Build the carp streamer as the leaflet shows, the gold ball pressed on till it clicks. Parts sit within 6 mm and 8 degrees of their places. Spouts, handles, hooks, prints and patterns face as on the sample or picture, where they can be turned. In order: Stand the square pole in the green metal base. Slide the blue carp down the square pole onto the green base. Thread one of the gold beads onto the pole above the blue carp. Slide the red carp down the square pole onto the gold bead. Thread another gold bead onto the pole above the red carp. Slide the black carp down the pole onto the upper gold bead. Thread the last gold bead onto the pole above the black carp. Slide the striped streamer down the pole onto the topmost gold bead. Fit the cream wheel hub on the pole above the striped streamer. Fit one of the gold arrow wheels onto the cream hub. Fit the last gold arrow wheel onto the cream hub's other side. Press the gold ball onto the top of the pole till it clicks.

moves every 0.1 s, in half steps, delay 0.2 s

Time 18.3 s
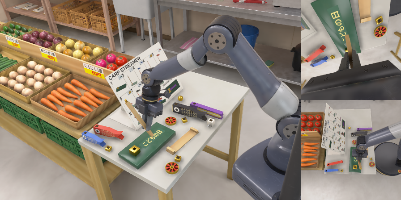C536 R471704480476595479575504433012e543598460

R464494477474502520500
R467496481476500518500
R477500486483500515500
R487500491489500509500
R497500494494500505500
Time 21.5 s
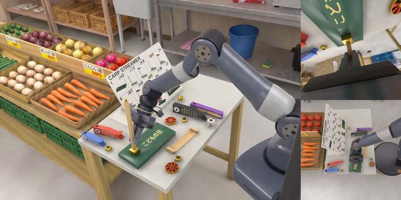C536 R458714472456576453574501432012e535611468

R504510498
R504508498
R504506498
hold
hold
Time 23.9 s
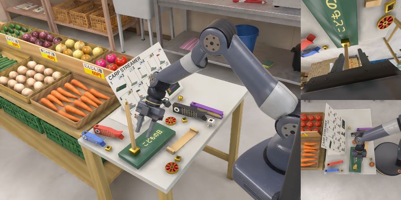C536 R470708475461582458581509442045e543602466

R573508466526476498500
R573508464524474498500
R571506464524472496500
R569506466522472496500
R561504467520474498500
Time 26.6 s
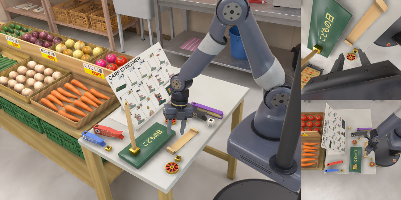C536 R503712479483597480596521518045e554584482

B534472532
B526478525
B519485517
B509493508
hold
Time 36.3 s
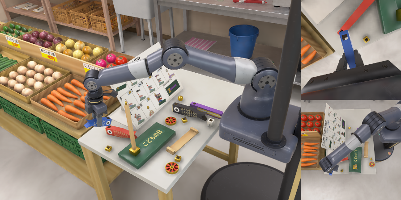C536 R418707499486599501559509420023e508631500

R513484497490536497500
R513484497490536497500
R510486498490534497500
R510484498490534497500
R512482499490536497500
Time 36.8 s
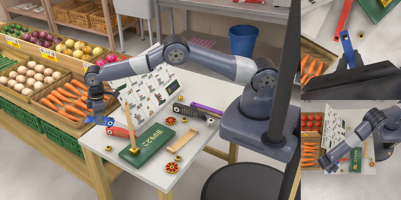C536 R421704499488599496528499404023e510627501

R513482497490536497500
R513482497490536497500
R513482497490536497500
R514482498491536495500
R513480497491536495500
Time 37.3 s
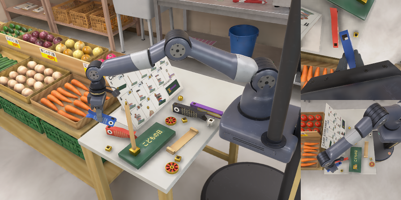C536 R424700498488599490494489401023e512622502

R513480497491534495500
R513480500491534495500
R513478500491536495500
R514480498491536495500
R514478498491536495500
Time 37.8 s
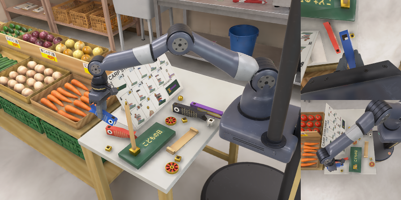C536 R427695498488598485461482410023e515618503

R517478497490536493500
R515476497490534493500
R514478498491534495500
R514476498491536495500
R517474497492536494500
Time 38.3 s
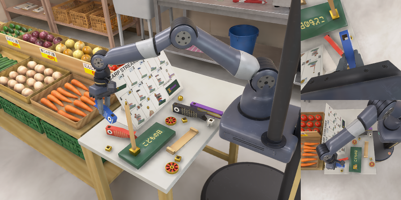C536 R430690497488597480432478431023e518612504

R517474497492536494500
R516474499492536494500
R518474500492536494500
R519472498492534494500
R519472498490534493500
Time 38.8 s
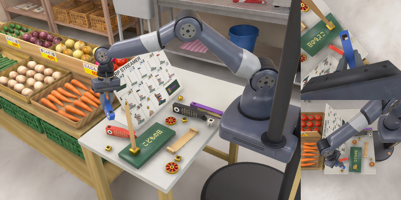C536 R434684496486596477411477460023e523606505

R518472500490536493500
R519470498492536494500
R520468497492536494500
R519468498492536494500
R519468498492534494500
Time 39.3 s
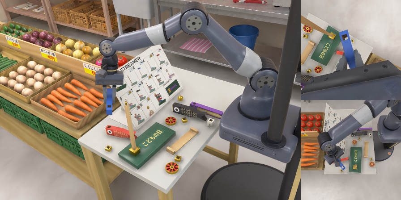C536 R438677496484595473402482494023e528599505

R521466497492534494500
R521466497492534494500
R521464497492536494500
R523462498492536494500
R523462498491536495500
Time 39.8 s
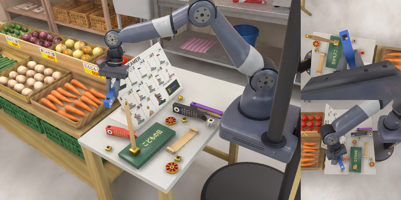C536 R443668495480594472405489528023e535593505

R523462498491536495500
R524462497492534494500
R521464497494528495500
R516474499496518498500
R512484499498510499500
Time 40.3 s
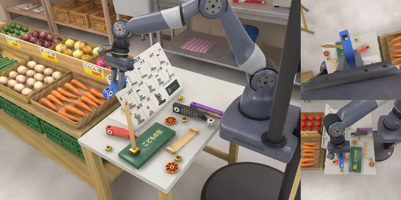C536 R449659495476593471420497560023e544586504

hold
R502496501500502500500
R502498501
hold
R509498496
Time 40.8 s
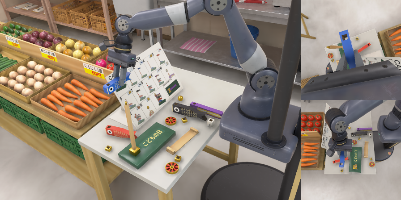C536 R451655494474592472426500567023e548584504

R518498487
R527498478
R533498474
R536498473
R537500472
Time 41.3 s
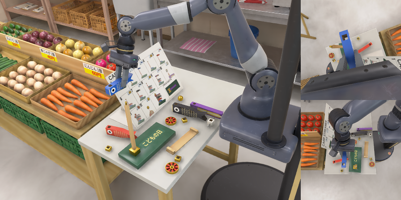C536 R454655491474592472426499567023e551582503

R537502472
R539502473
R532504476
R524510483
R514512489
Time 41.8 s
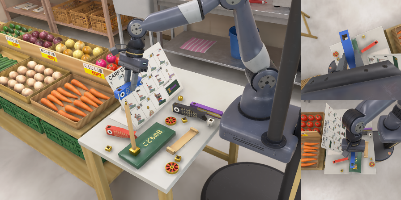C536 R464656484474592472426499567023e559578500

R507514495
R504516500499500502500
R501518503
R501518503
R502518501
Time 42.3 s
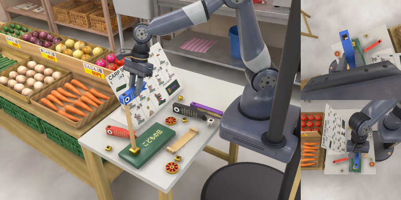C536 R467660481474592472426499567023e561577499

R504516502
R502516501
R502528501
R502546501
R502560501
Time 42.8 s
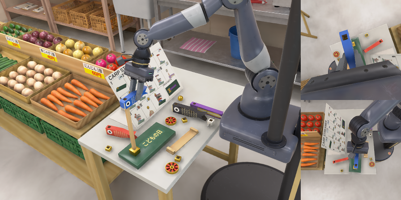C536 R467665481473592472426499567023e559578499

R502568501
R502572501
R504570502
R504570502
R502572501500498500500
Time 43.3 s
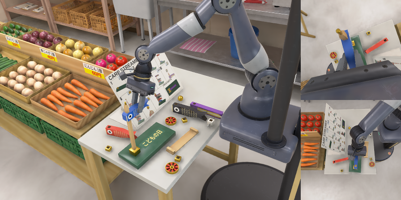C536 R467682481473592472426499567023e551582499

R502572501
R502570501
R502570501
R502572501
R502564501
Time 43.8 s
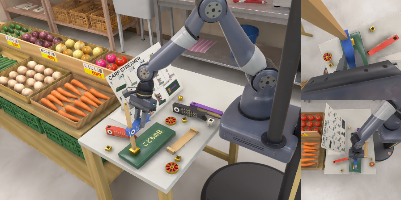C536 R467702481474592472425499567023e540589499

R502552501
R502540501
R502528501
R502516501
R502512501
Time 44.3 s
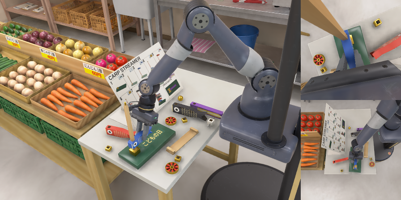C536 R466718481474592472426499567023e530597499

R501508498
hold
hold
R500498500500500500515
hold
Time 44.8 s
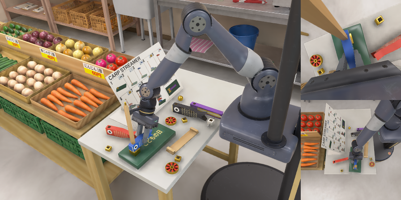C536 R466721481474592472426499567023e529599499

hold
hold
R504496502
R508482506
R512466511
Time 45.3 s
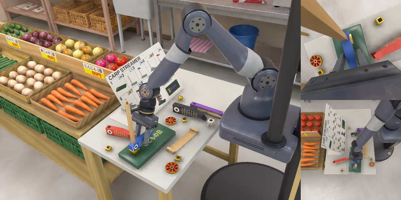C536 R466721481474592472426499567038e528599499

R516450513
R519444512497498501500
R528456503490492506500
R535472493483488512500
R547486483480488512500
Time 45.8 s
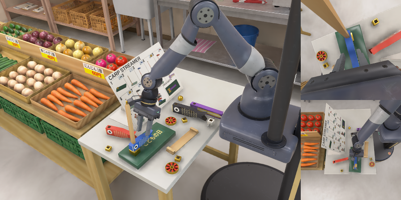C536 R470711483473592470425500566038e536592500

R555494476480490512500
R563504469481488511500
R567514465482486509500
R568520463485486508500
R570526464487486509500
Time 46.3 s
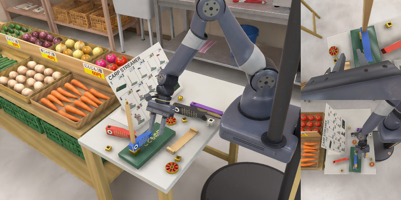C536 R484710477469582452418502557038e541588503

R569534466491488509500
R565536470494488508500
R550532476497490505500
R532522485498492504500
R517510493
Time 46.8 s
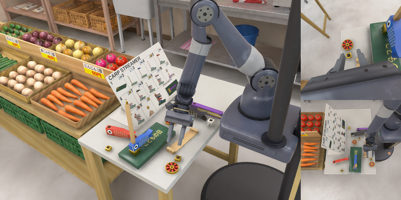C536 R502718468470575441411501546038e536592503

hold
hold
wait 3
R501500503
hold
hold
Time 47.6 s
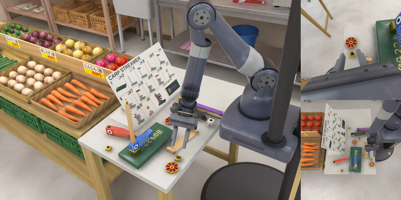C536 R505721467470574440410500544038e533594502

hold
R500514496
R500530491
R500540487
R498542486
R496536489
